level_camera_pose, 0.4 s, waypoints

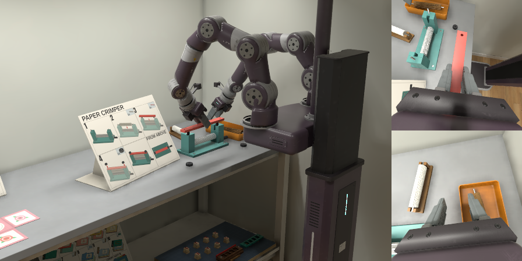R 86 683 2412, -44 81 39, 66 0 75, 52. L 34 598 2005, 46 75 47, 71 0 -71, 25. Base. Camera 777, 0 30 95, 100 0 0
R522671853456581539566500575052 L508649751546575547571500429025 B500500500

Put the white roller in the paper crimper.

R485674838467578553584499554052 L508649751546575547571500429000
